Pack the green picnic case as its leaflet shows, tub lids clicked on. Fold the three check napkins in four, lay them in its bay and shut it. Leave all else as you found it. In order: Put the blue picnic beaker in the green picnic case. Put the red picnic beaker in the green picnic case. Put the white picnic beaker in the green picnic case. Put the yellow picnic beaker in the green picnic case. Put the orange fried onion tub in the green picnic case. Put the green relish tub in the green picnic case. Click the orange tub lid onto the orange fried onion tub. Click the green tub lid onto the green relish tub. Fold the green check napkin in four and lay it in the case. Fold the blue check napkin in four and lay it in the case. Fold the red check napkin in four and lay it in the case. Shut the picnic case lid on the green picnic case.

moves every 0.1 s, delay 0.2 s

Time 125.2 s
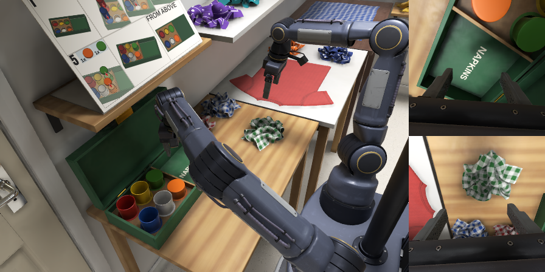C540 R549659498488599507452500412100e617591445 L468678437501599513400500507079e498616357

R491500485 B500483500
R492500485 B500483500
R491499483 B500482500
R491499483 B500482500
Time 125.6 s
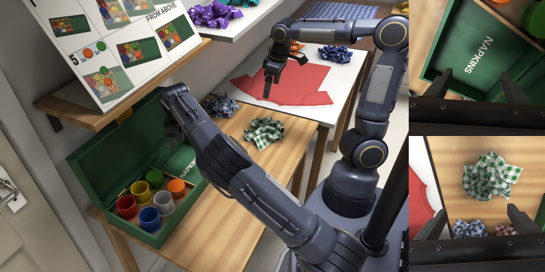C540 R549659498488599507452500412100e621591450 L471678444501599513400500507079e502616363

R491499484 B500482500
R491499484 B500482500
R492499484 B500482500
R492499484 B500483500
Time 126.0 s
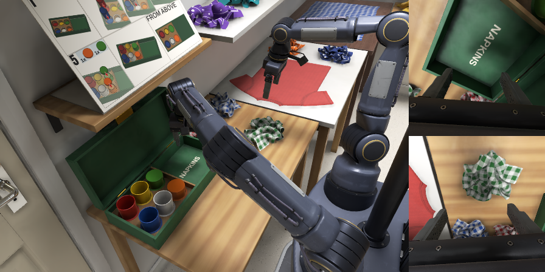C540 R549659498488599507452501412100e625591457 L475678450501599513400500507079e505616370

R491499484 B500483500
R492499486 B500484500
R492499485 B500484500
R493500487 B500486500
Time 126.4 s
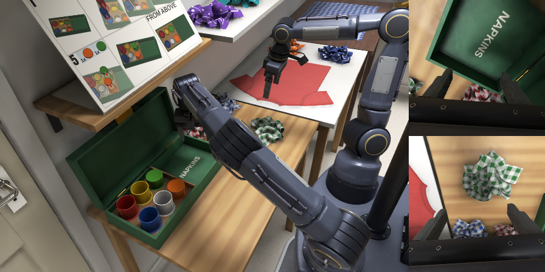C540 R549659498488599507452500412100e628591463 L478678456501599513400500507079e509616376

R493500486 B500486500
R494499488 B500487500
R494499489 B500488499
R494499490 B500489500
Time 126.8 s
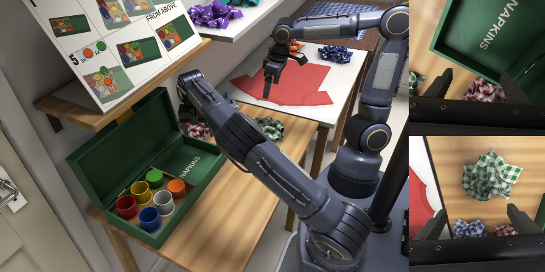C540 R549659498488599507452500412100e630591468 L481678462501599513400500507079e512616382

R495499490 B500490500
R496499491 B500491500
R497499492 B500492500
R497499494 B500493500
